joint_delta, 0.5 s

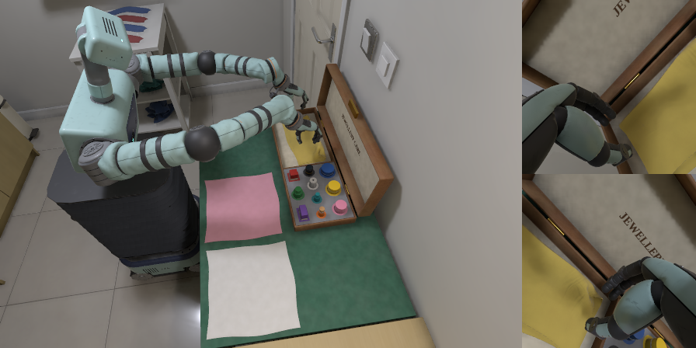R joints 118 39 -105 61 -110 57 -139, 744 -99 95, 1 0 -100, 100 0 1, 36, tips 13 15 104, 18 64 105, 4 64 105. L joints 93 32 -52 61 72 -89 72, 742 86 92, 1 0 -100, -100 0 -1, 37, tips 13 -15 104, 18 -64 105, 3 -64 105. Torso joints 128. Base. Camera 535 -813 883, 3 60 -80, 99 -13 -7

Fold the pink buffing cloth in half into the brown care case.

R534549488607472517557500t500500500i499500500m500500500 L489534508590532437561500t500500500i500500500m500500500 B500500500
